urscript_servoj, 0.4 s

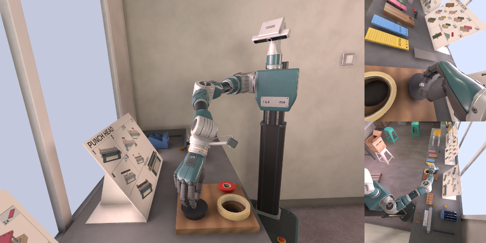R joints 88 19 -109 50 -105 45 -135, 773 -109 62, 0 -1 -100, 100 -2 0, 20, tips 15 29 124, 24 64 126, 6 64 125, -10 40 67, -21 39 60. Torso joints 681. Base. Camera 1194 138 432, -81 -53 -25, -54 84 -6
servoj([1.5367, 0.3255, -1.8962, 0.8677, -1.8372, 0.7798, -2.3566])
rq_move(201)
set_thumb([0.015, 0.029, 0.124])
set_index([0.024, 0.064, 0.126])
set_middle([0.006, 0.064, 0.125])
set_ring([-0.010, 0.040, 0.067])
set_little([-0.021, 0.039, 0.060])
set_torso([0.681])
set_base([0.000, 0.000, 0.0000])

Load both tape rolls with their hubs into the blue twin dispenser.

servoj([1.5204, 0.3188, -1.8969, 0.8506, -1.8387, 0.7673, -2.3603])
rq_move(240)
set_thumb([0.015, 0.036, 0.124])
set_index([0.024, 0.055, 0.126])
set_middle([0.006, 0.056, 0.125])
set_ring([-0.010, 0.041, 0.066])
set_little([-0.021, 0.039, 0.059])
set_base([0.000, 0.000, 0.0001])
